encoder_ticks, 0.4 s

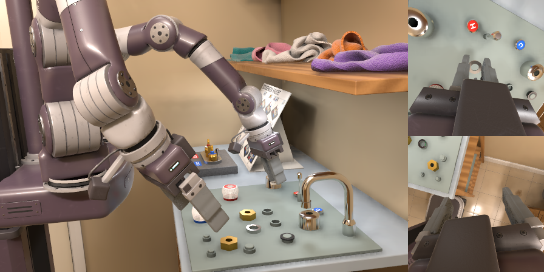R joints 68 3 20 125 50 46 -134, 276 -393 187, 50 23 -83, 43 -90 1, 94. L joints -21 19 50 69 -15 25 47, 525 36 78, 32 -1 -95, 21 -97 8, 25. Torso joints 711. Base. Camera 230 -970 423, 10 97 -21, 99 -12 -6
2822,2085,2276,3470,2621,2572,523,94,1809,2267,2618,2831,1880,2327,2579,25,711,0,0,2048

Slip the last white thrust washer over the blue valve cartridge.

2822,2085,2277,3470,2621,2571,523,94,1946,2128,2653,2995,1939,2246,2379,14,711,0,0,2048
